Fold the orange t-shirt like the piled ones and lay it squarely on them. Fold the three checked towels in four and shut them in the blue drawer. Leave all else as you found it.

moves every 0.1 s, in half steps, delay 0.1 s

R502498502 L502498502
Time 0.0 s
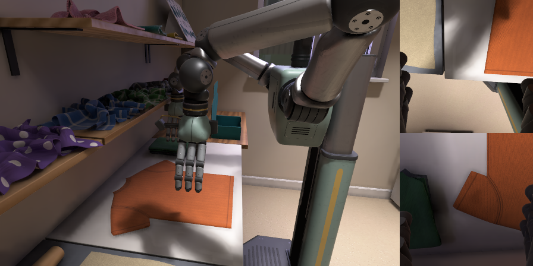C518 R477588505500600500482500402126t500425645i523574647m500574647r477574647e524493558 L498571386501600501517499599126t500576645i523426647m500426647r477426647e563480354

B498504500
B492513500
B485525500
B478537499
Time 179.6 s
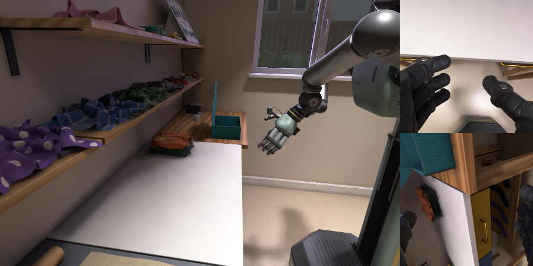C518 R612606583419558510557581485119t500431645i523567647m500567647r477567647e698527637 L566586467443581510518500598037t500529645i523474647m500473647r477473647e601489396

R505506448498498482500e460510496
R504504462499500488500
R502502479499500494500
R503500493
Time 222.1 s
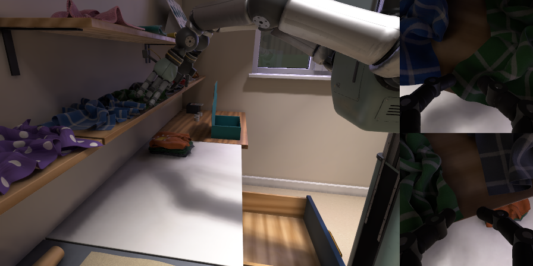C518 R469538517448582524541500591024t500478645i523602629m500520647r477603629e573465530 L456538457443582496494500600024t500522645i523397629m500480647r477399631e541474401

L502498498
hold
R502500498 L503502497
R499502496 L502504498
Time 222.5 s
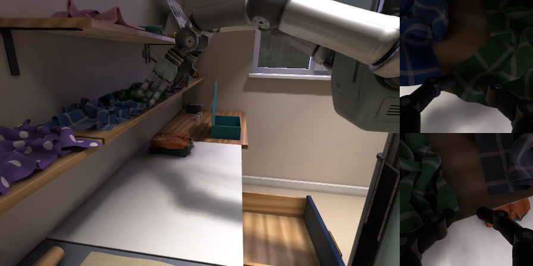C518 R469538517448582524541500591024t500478645i523602629m500520647r477603629e573465530 L455538457443582496494500600024t500522645i523397629m500480647r477399631e541474401

R499506496 L500506498
R499508496 L502508500
R499510496 L502510502
R497510497 L500510502
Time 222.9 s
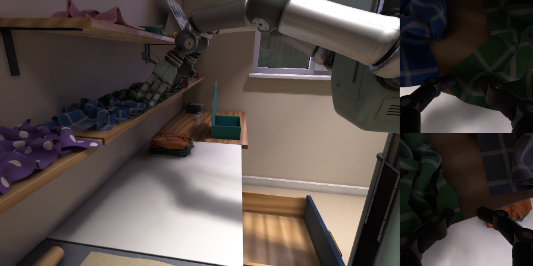C518 R468540517448582524541500591024t500478645i523602629m500520647r477603629e573466529 L455540457443582496494500600024t500522645i523397629m500480647r477399631e540475402

R497510497 L500510500
R499508496 L502508500
R501504496 L502506498
R501502496 L502504498
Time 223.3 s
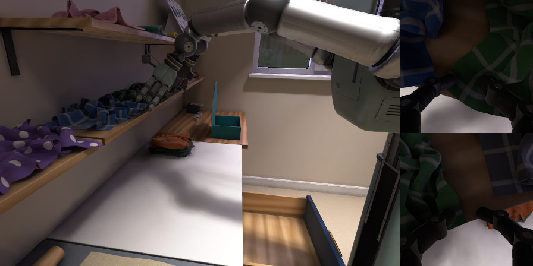C518 R467542516448582524541500591024t500478645i523602629m500520647r477603629e572467529 L454542458443582496494501600024t500522645i523397629m500480647r477399631e540477403

hold
hold
R501498496
R501498494
R502500491 L503500495
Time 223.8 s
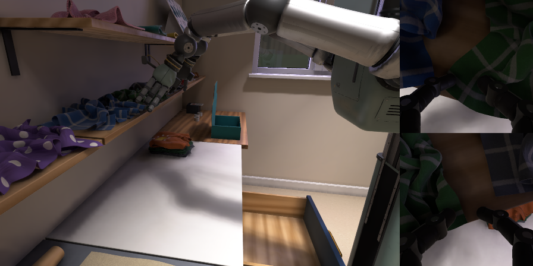C518 R467543516448582524541500591024t500478645i523602629m500520647r477603629e571468529 L454542458443582496494501600024t500522645i523397629m500480647r477399631e540477403

R502500489 L503502495
R500500490 L503502497
R499498488 L503502497
R499498488 L503502497
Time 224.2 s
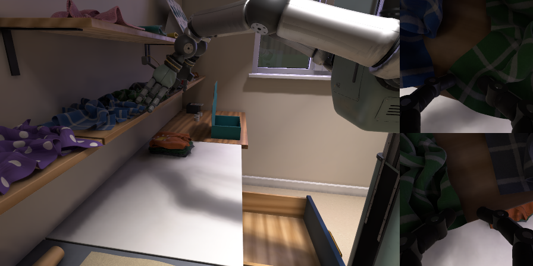C518 R467543514448582524541500591024t500478645i523602629m500520647r477603629e571468528 L454543458443582496494500600024t500522645i523397629m500480647r477399631e540477403

R500498490 L502502498
R502500491 L502502498
R503498493
R501498496
